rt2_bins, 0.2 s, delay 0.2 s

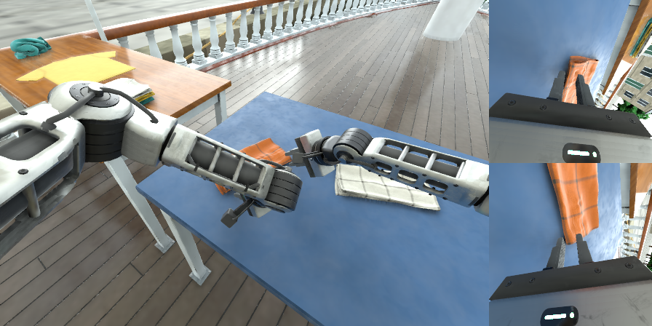R 577 -122 840, 56 42 -71, 57 43 70, 22. L 458 36 839, 57 42 -71, 57 42 70, 22. Base. Head 2 45. Camera 121 3 1272, 71 3 -71, 4 -100 0

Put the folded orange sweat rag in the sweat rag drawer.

0 125 126 142 121 136 128 186 125 126 142 121 136 128 186 128 128 128 128 128
